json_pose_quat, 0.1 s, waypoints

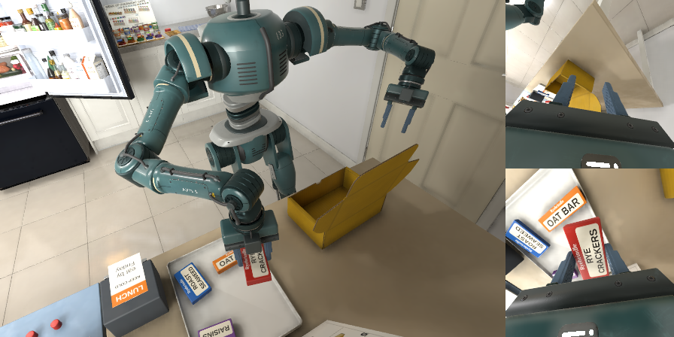R 509 -302 965, 1 1 -100, 36 93 1, 54. L 406 289 1029, 18 -49 -85, 87 48 -9, 51. Base. Camera 836 -453 1513, -69 36 -63, 52 85 -8
{"right": {"position": [0.509, -0.302, 0.965], "rotation": [0.005, 0.183, 0.983, 0.005], "gripper": 0.054}, "left": {"position": [0.406, 0.289, 1.029], "rotation": [0.206, 0.478, 0.836, -0.174], "gripper": 0.051}, "base": [0.000, 0.000, 0.000]}

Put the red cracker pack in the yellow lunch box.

{"right": {"position": [0.464, -0.245, 0.981], "rotation": [0.001, 0.166, 0.986, 0.006], "gripper": 0.049}, "left": {"position": [0.406, 0.288, 1.030]}}
